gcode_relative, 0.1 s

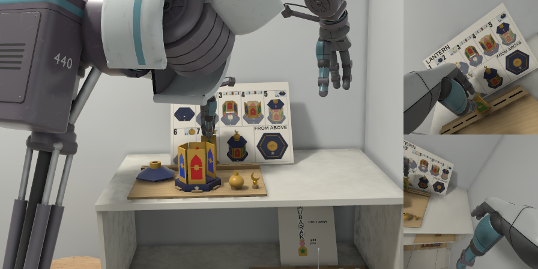R 664 -258 328, 0 0 -100, 100 0 0, 119, tips 21 -14 152, 30 130 154, 6 130 154. L 868 207 139, 8 3 -100, -88 -47 -9, 17, tips 21 -39 153, 30 -77 155, 6 -77 154. Base. Camera -665 -644 513, 85 49 -21, 49 -87 -4

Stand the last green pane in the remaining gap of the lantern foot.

T2 G91 G1 X0.0 Y1.0 Z-5.8 A0.0 B0.0 C0.0 S9.8
T2 M100 (thumb) 0.0 -3.0 0.0
T2 M100 (index) 0.0 3.0 0.0
T2 M100 (middle) 0.0 3.0 0.0
